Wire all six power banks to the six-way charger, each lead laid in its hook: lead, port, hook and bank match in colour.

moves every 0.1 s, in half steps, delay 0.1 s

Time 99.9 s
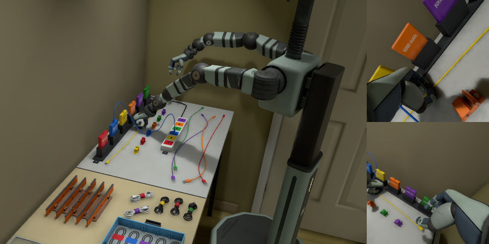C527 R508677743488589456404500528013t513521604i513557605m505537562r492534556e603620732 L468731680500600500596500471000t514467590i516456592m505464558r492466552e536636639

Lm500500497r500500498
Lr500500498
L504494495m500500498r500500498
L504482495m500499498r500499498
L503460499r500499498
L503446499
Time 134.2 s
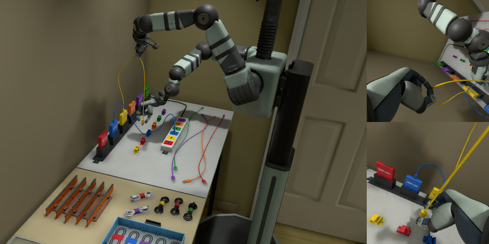C527 R473704650480592467412498547014t512521604i513558605m506536562r492534556e542630704 L464628653467594509474500403000t515467591i516456592m506462553r492464547e529567596

R507492499t500505500i499496500
hold
Rt500504500i500496500
Rt500504500i500496500
Rt500504500i500496500
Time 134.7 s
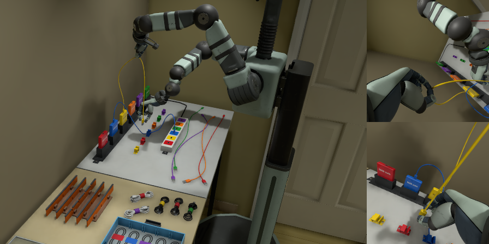C527 R474703650480592467412498547007t513526604i513554605m506536562r492534556e542630704 L464628653467594509474500403000t515467591i516456592m506462553r492464547e529567596

Rt500504500i500496500
Rt500504500i501495500
Rt500504500i501495500
Rt500504500i501495500
Rt500501499i500498499
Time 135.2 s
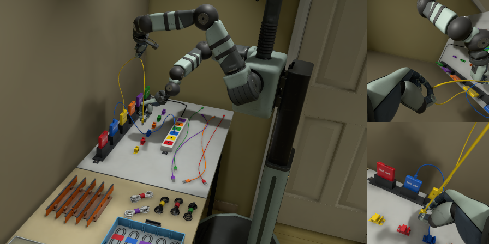C527 R474703650480592467412498547000t513530605i514548606m506536562r492534556e542630704 L464628653467594509474500403000t515467591i516456592m506462553r492464547e529567596

Rt501506498i501494498m500500499r500500498
Rt501507497i501494497m500500497
Ri501493498r500500497
Rm500500497
Rm500500497r500500498
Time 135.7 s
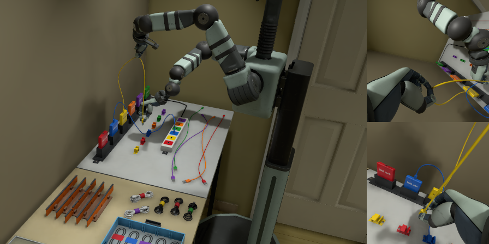C527 R474703650480592467412498547000t513531604i514547605m506536559r492534553e542630704 L464628653467594509474500403000t515467591i516456592m506462553r492464547e529567596

Rr500500498
R506496501 L504502500
R534488498500498500500m500500498r500500498e506498516 L507520503498500495500
R564480494500494500500e513498530 L509540509498500490500
R578478493499492502500e514490533 L510552511497500488500
